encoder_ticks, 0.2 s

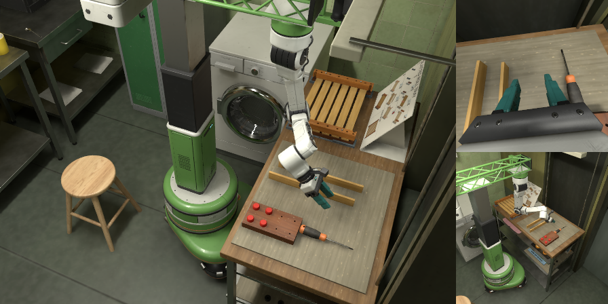R joints -81 21 144 134 29 -95 117, 598 -226 963, 71 -1 -70, 4 -100 5, 50. Torso joints 605. Base. Camera 673 -1287 2311, -28 62 -73, 91 40 -1
1130,2289,3685,3573,2374,962,3382,50,605,0,0,2048

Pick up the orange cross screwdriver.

1312,2202,3581,3487,2449,941,3385,50,606,0,0,2048
